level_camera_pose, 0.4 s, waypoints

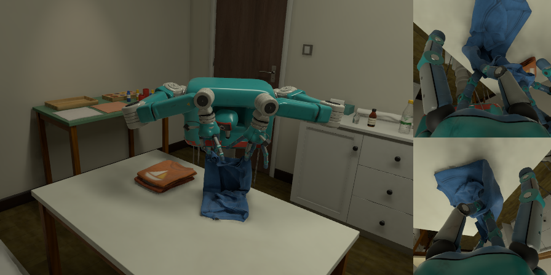R 36 471 1171, 17 99 0, 87 -15 47, 0, tips 0 -7 125, 76 0 122, 0 7 127, -75 0 122. L 168 474 1143, -24 97 5, -46 -7 -89, 0, tips 0 4 123, 76 0 121, 0 -8 121, -85 0 118. Base. Camera 655, 1 33 94, 100 -3 0
R509618543517599500587485547000t500500500i500500500m500500500r500500500 L542619536476597505454493411000t500500500i500500500m500500500r500500500 B500500500

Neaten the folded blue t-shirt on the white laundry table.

R505630524516599499587486547000t500525483m500462471r499500500 L539631516476597505454493411000t500477483m500527479r499500500
